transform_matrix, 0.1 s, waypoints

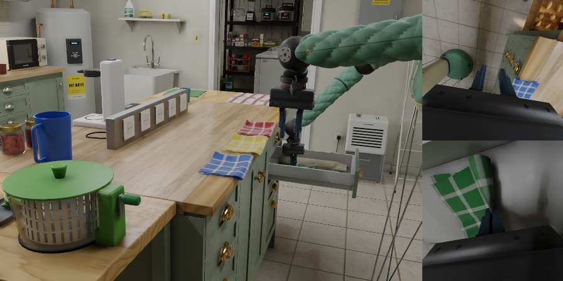R 631 -471 652, -9 0 -100, 100 3 -9, 4. L 509 575 1110, 0 0 -100, 100 0 0, 28. Base. Camera 348 1647 1400, 32 -90 -28, -94 -34 2
right matrix: -0.033 0.996 -0.088 0.631 0.999 0.033 -0.002 -0.471 0.001 -0.088 -0.996 0.652; gripper: 0.004
left matrix: -0.003 1.000 -0.002 0.509 1.000 0.003 -0.002 0.575 -0.002 -0.002 -1.000 1.110; gripper: 0.028
base: 0.000 0.000 0.000

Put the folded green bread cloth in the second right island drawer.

right matrix: -0.033 0.995 -0.089 0.631 0.999 0.033 -0.001 -0.471 0.002 -0.089 -0.996 0.652; gripper: 0.018
left matrix: 0.006 1.000 -0.002 0.509 1.000 -0.006 -0.006 0.574 -0.006 -0.002 -1.000 1.110
